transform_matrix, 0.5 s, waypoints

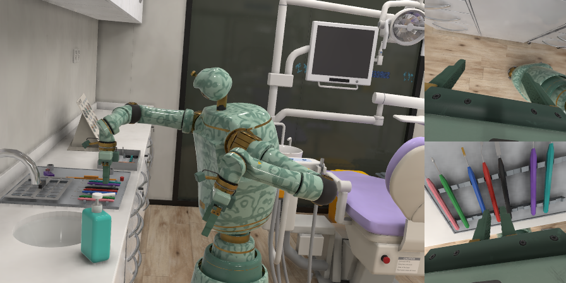R 532 -80 67, -1 0 -100, -27 -96 0, 19. L 304 445 82, 32 -12 -94, -34 -94 0, 110. Base. Camera 784 1687 600, -35 -92 -19, -94 34 9
right matrix: 0.963 -0.270 -0.009 0.532 -0.270 -0.963 -0.001 -0.080 -0.009 0.003 -1.000 0.067; gripper: 0.019
left matrix: 0.884 -0.342 0.320 0.304 -0.322 -0.940 -0.116 0.445 0.340 -0.001 -0.940 0.082; gripper: 0.110
base: 0.000 0.000 0.000

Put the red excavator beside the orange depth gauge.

right matrix: 0.963 -0.270 -0.010 0.531 -0.270 -0.963 -0.001 -0.080 -0.010 0.004 -1.000 0.034
left matrix: 0.884 -0.342 0.320 0.304 -0.322 -0.940 -0.116 0.445 0.340 -0.001 -0.940 0.081
